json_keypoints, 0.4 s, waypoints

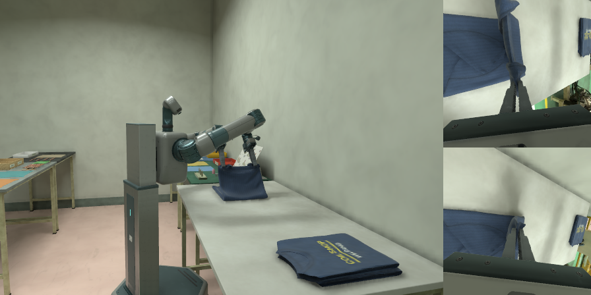R 601 -174 197, -10 -50 -86, -31 -81 50, 8. L 399 -95 197, -17 -47 -87, -32 -81 50, 8. Base. Camera -736 -1637 520, 58 80 -11, 81 -59 1
{"right": {"points": [612.9, -114.3, 299.9, 605.5, -163.1, 189.6, 596.8, -185.4, 203.6]}, "left": {"points": [420.4, -38.3, 301.1, 395.0, -105.7, 204.0, 403.8, -83.4, 190.2]}, "base": [0.0, 0.0, 0.000]}

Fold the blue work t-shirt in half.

{"right": {"points": [633.4, -52.3, 248.1, 624.8, -111.8, 143.4, 617.3, -131.4, 158.3]}, "left": {"points": [444.5, 22.3, 249.0, 415.7, -52.5, 158.6, 423.6, -32.3, 143.3]}}
